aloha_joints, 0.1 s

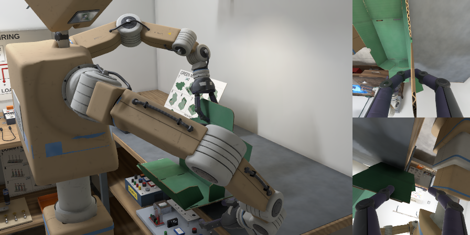R joints 66 59 -115 77 -12 58 -75, 336 -265 66, -4 91 -41, -94 -18 -30, 74, tips 0 -46 146, 0 45 147. L joints 111 -1 -130 56 -38 52 -9, 499 37 231, -6 -39 -92, 100 2 -8, 0, tips 0 11 144, 0 -2 143. Torso joints 580. Base. Camera -185 -1086 659, 42 85 -30, 89 -45 -2
[1.942, -0.017, -2.271, 0.972, -0.666, 0.905, -0.165, 0.00, 0.000, 0.011, 0.144, 0.000, -0.002, 0.143, 1.160, 1.030, -2.008, 1.339, -0.205, 1.020, -1.310, 0.59, 0.000, -0.046, 0.146, 0.000, 0.045, 0.147, 0.580, 0.000, 0.000, 0.000]

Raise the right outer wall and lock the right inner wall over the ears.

[1.930, -0.023, -2.273, 0.969, -0.664, 0.903, -0.164, 0.00, 0.000, -0.013, 0.131, 0.000, 0.030, 0.120, 1.279, 1.076, -2.030, 1.529, -0.298, 0.840, -1.288, 0.59, 0.000, -0.046, 0.146, 0.000, 0.045, 0.147, 0.580, 0.000, 0.000, 0.000]
